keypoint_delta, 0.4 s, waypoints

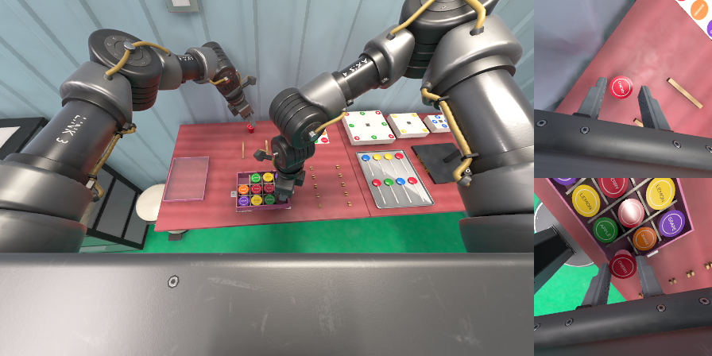R 55 509 250, 0 100 0, 26 0 97, 36. L -71 532 594, 30 94 17, 50 0 -87, 45. Base. Head 0 60. Camera 598, 0 86 50, 100 0 0

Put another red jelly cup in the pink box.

R498501497505501504495501497 L501500500499500500499500500 B500500500
